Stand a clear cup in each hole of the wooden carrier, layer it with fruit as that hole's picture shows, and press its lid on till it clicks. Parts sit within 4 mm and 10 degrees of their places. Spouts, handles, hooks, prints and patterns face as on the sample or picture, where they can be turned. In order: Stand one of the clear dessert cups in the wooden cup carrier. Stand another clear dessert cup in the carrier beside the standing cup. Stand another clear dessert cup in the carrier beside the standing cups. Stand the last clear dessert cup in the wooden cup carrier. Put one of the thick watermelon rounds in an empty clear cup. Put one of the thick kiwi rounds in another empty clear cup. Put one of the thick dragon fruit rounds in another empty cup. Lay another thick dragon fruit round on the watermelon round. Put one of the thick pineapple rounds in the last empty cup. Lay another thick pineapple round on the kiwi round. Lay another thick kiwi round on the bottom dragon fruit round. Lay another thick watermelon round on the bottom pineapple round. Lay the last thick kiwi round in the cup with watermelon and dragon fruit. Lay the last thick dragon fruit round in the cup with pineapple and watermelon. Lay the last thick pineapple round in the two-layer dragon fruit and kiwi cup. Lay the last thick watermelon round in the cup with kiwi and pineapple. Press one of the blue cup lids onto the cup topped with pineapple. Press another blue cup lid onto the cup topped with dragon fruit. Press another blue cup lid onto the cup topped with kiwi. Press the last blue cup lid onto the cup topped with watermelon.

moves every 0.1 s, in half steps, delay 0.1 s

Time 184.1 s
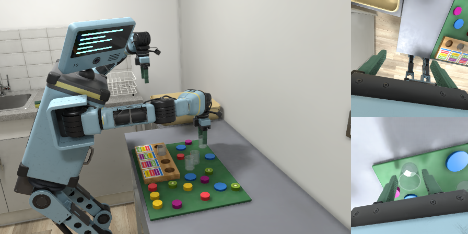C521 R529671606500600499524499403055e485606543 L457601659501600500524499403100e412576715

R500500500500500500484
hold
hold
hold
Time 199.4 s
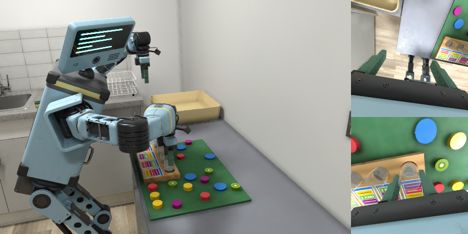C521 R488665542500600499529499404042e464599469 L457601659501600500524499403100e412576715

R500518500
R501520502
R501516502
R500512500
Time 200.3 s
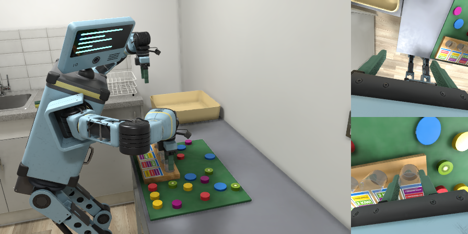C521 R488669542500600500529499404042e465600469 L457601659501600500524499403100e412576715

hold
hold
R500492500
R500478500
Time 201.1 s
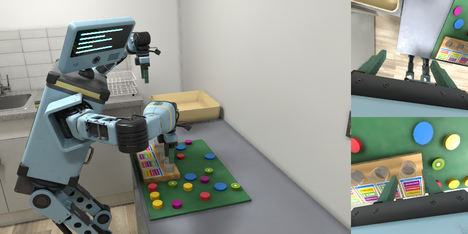C521 R490656539501600500529499404055e462597467 L457601659501600500524499403100e412576715

R555486429e472502470
R563516422e474514473
R562536420e477522477
R559540424500500500500e482516483
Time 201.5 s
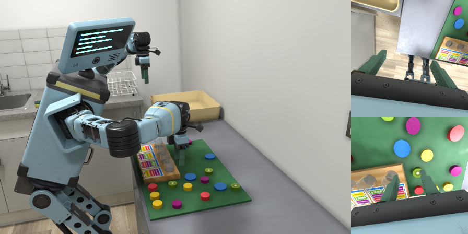C521 R503658523500600500529500404047e456599461 L457602659501600500524499403100e412576715

R557544425
R559546424
R559544424
R557542428
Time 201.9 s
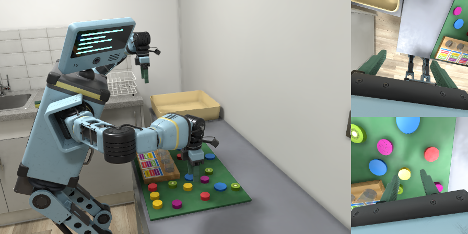C521 R515667507499600500529500404047e455602460 L457601659501600500524499403100e412576715

R545534442
R529526463
R516516483
R506508494
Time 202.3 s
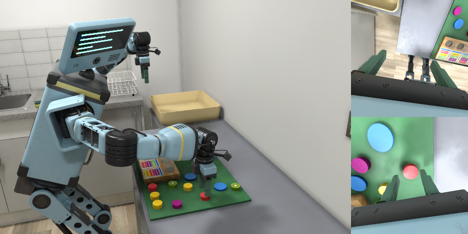C521 R522673498499600499529500404047e456604460 L457601659501600500524499403100e412576715

hold
hold
R500512500
R500524500
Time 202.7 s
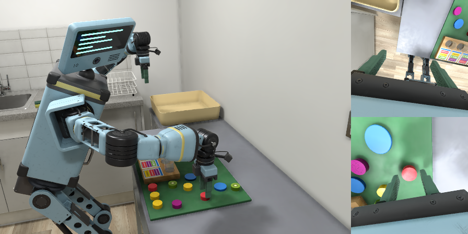C521 R522674497499600499529499404047e456605460 L457601659501600500524499403100e412576715

R498526501
R498520501e505496504
Re501494502
hold
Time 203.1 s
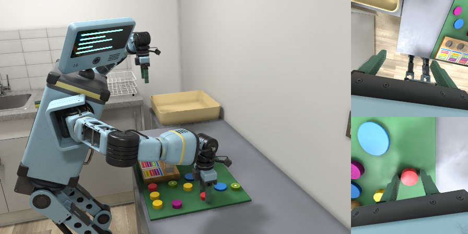C521 R522678498500600499529499404047e457605461 L457601659501600500524499403100e412576715

R500502500
R500500500500500500486
R500500500
hold
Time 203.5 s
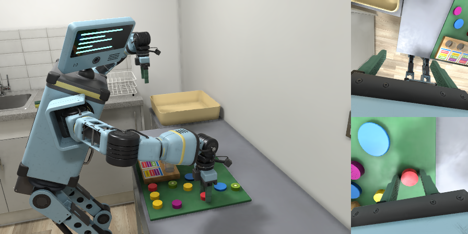C521 R522679497499600499529499404035e457605461 L457602659501600500524499403100e412576715

hold
R500498500
R497490507
R491478515
R478468537
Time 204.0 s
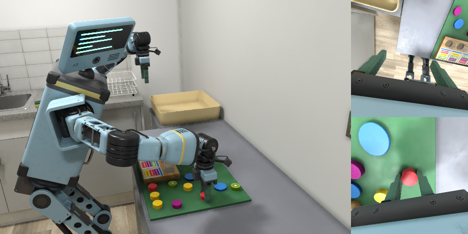C521 R521677498499600499529499404034e456604461 L457601659501600500524499403100e412576715

R464462560
R454460575
R452462579
R451466581e516482514
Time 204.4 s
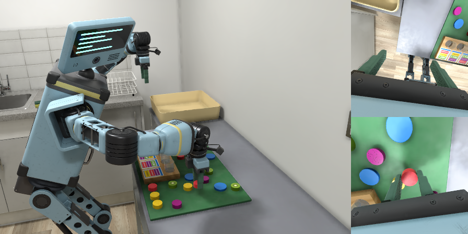C521 R514669511500600499529499404034e457602461 L457601659501600500524499403100e412576715

R449468582e518478517
R448468583
R451470584
R448476583
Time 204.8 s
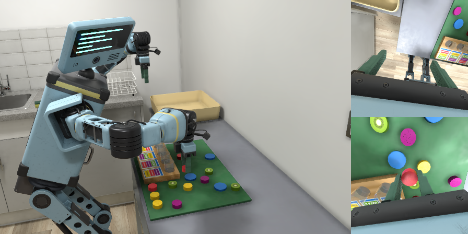C521 R503662529500600499529499404034e462599466 L457601659501600500524499403100e412575715

R451476584e536478539
R449480585
R448486583
R449496582
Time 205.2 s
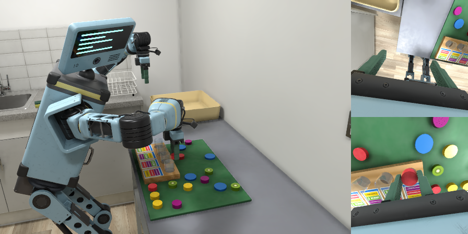C521 R492657547500600499529499404034e469594476 L457602659501600500524499403100e412576715

R454512575
R469520549
R485524525e514500527
R495518508e506500513
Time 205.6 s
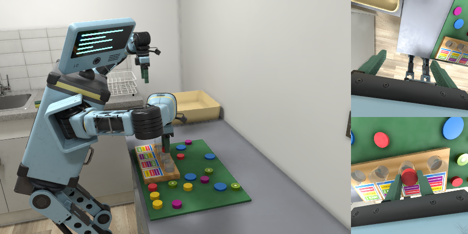C521 R484660561500600500529500404034e475594485 L457602659501600500524499403100e412576715

hold
hold
hold
R499504498
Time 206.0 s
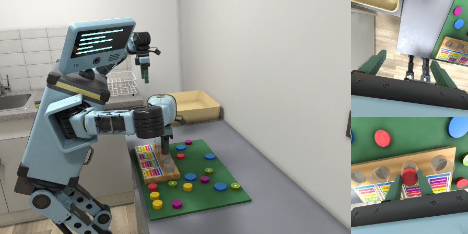C521 R484661561500600500529500404034e476594485 L457601659501600500524499403100e412576715

R499510498
hold
hold
hold
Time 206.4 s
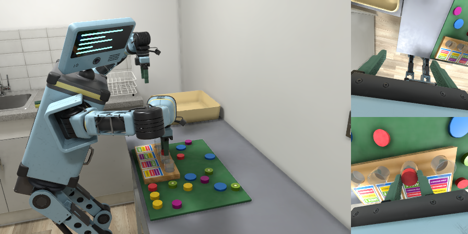C521 R483663561500600500529500404034e476595485 L457601659501600500524499403100e412576715

R500500500500500500514
hold
hold
hold
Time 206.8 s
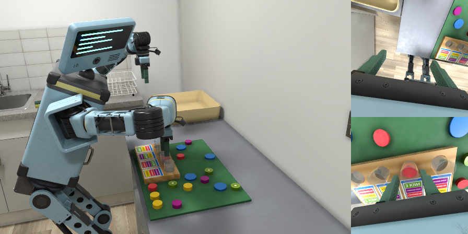C521 R483663561500600500529500404048e476595485 L457601659501600500524499403100e412576715

R505496497
R515488491
R535484476499500498500
R558490457
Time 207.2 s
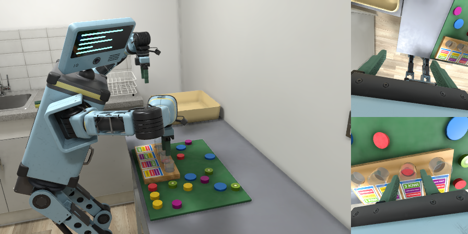C521 R487661559500600500529500404048e474595483 L457601659501600500524499403100e412576715

R578498443
R586506438
R588510437e486508478
R589514439500500500500e493508488
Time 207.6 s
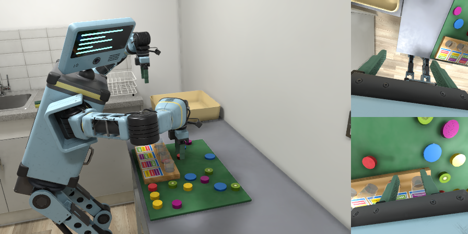C521 R505662546500600499529499404048e471597477 L457602659501600500524499403100e412576715

R591516438e497506495
R588516437
R590518436
R588522437
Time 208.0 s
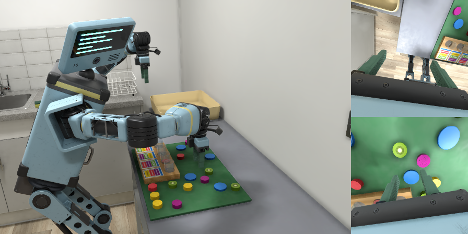C521 R524665532499600499529500404048e471599477 L457601659501600500524499403100e412576715

R589520439
R589520439
R587520440
R583520445
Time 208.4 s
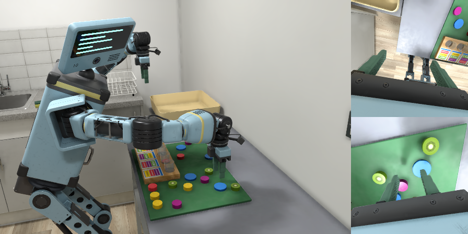C521 R542669518499600499529499404048e475603483 L457601659501600500524499403100e412576715

R568520454e527514549
R545520470
R524514485
R510506496
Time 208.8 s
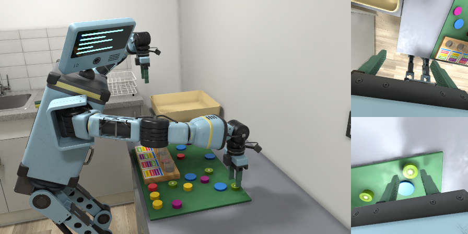C521 R553673511499600499529499404048e479606491 L457602659501600500524499403100e412576715

hold
hold
hold
hold
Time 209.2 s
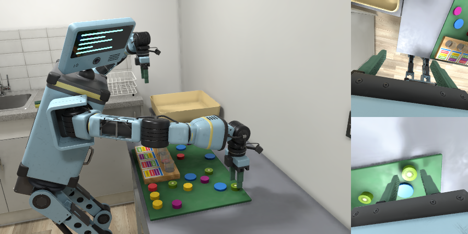C521 R553673511500600499529499404048e480606491 L457601659501600500524499403100e412576715

R500514500
R500526500
R498528501
R500520500
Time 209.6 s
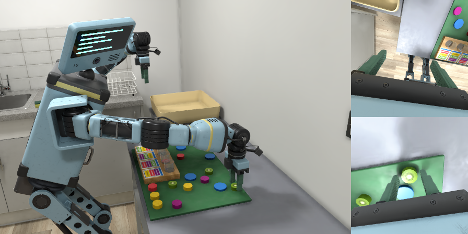C521 R553677511500600499529499404048e480608492 L457602659501600500524499403100e412576715

R500510500
hold
hold
R500500500500500500486
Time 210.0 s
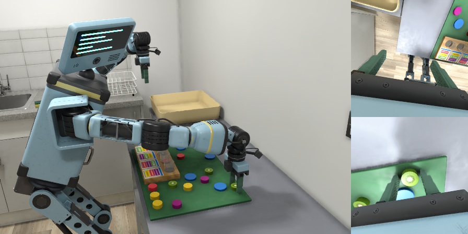C521 R553679511500600499529499404048e480609492 L457601659501600500524499403100e412576715

hold
hold
hold
R500498500
R497486502
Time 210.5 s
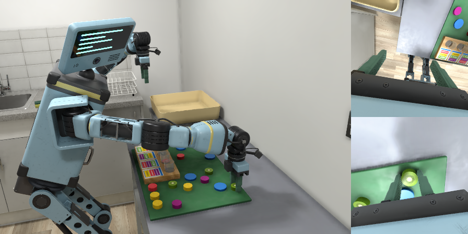C521 R553679511500600499529499404034e480609492 L457601659501600500524499403100e412576715

R492472510
R472460531
R450458556
R435464570e484468470
